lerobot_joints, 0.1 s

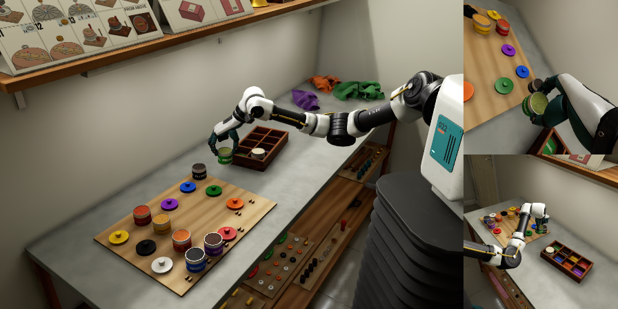R joints 25 44 87 40 -74 4, 532 -511 127, 0 -1 -100, 99 -12 0, 47, tips 15 15 124, 24 77 125, 6 77 125, -10 42 56, -22 41 51. Torso joints 350. Base. Camera 631 676 792, -9 -86 -50, -99 11 -1
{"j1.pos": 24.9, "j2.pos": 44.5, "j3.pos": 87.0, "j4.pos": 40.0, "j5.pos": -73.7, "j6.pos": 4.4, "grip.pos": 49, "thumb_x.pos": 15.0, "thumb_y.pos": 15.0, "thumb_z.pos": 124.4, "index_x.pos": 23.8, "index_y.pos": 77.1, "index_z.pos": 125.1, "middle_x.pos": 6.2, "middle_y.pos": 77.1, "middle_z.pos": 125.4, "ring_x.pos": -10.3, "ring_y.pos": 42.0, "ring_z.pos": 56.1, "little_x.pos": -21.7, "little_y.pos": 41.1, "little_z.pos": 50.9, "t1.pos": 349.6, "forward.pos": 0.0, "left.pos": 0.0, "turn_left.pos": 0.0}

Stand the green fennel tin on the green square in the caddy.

{"j1.pos": 19.8, "j2.pos": 55.6, "j3.pos": 83.1, "j4.pos": 55.6, "j5.pos": -66.8, "j6.pos": -3.7, "grip.pos": 34, "thumb_x.pos": 15.9, "thumb_y.pos": 29.8, "thumb_z.pos": 122.3, "index_x.pos": 22.8, "index_y.pos": 69.7, "index_z.pos": 124.1, "middle_x.pos": 6.2, "middle_y.pos": 69.9, "middle_z.pos": 123.1, "ring_x.pos": -10.5, "ring_y.pos": 42.2, "ring_z.pos": 55.9, "little_x.pos": -21.3, "little_y.pos": 41.1, "little_z.pos": 50.8, "t1.pos": 349.6, "forward.pos": 0.0, "left.pos": 0.0, "turn_left.pos": 0.0}
